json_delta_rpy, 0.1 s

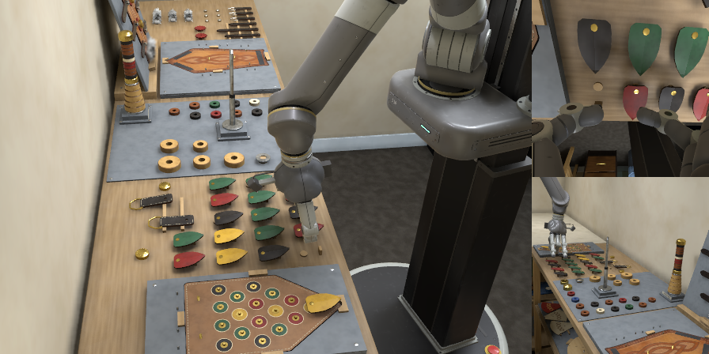R 438 102 57, -16 -2 -99, -21 -98 5, 41, tips 0 -33 158, 30 122 159, 0 31 161, -30 122 160. Base. Camera 864 953 861, -30 -75 -59, -93 36 2

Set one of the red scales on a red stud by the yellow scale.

{"arm": {"position": {"x": -3.2, "y": -7.7, "z": -1.7}, "rotation": {"roll": 0.2, "pitch": 0.1, "yaw": 0.0}}}
